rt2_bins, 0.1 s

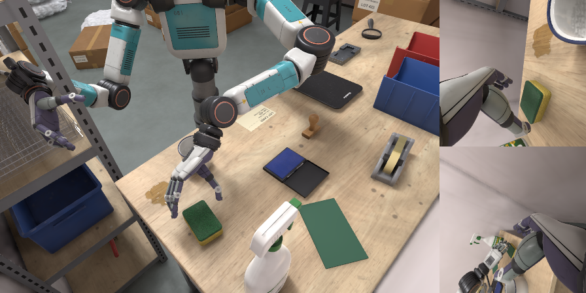R 556 -230 236, 19 98 -1, 90 -18 -41, 93, tips 15 -10 122, 21 103 119, 4 105 123, -13 105 119, -28 101 98. L 680 53 76, 59 23 -77, -36 93 0, 93, tips 15 7 122, 21 -101 120, 4 -102 123, -13 -103 119, -28 -100 99. Camera 1033 169 647, -68 -9 -73, -4 100 -8

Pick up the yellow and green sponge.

0 128 128 128 128 128 128 0 128 128 128 128 128 128 128 128 128 128 128 128 128 128 128 135 131 116 130 125 128 0 128 127 128 128 128 128 128 128 128 128 128 128 128 128 128
